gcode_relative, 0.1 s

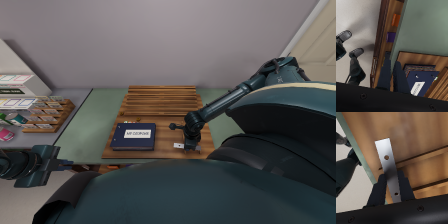R 243 -273 57, 0 0 -100, 74 -67 0, 23. L 421 186 153, 17 -23 -96, 79 -56 27, 7. Base. Head -35 49. Camera 92 -46 609, 54 -38 -75, -58 -81 0

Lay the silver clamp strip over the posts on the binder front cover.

T1 G91 G1 X16.3 Y15.4 Z5.4 A-0.2 B-0.2 C-4.9 S0.3
T2 G91 G1 X0.0 Y0.0 Z0.0 A0.0 B0.0 C0.0 S8.5
